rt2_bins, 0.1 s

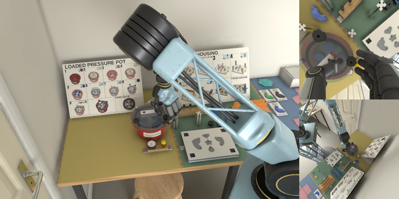R 580 -237 142, 0 1 -100, -99 11 0, 43, tips 0 -30 175, 30 29 178, 0 37 178, -30 29 178. Camera 137 536 974, 43 -64 -64, -85 -53 -4

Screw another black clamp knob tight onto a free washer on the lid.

0 128 128 138 128 128 128 178 128 128 128 128 129 128 128 128 128 128 128 128
